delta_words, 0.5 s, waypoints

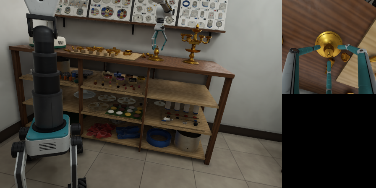R 148 120 1558, 0 100 0, -96 0 27, 71, tips 0 -42 200, 36 21 199, -36 21 200. Base. Camera 1016, 3 33 94, 100 -10 0

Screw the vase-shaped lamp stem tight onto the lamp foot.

R near 1 tipaway 0 close 9t500505500i496497500m504497500 B500500500
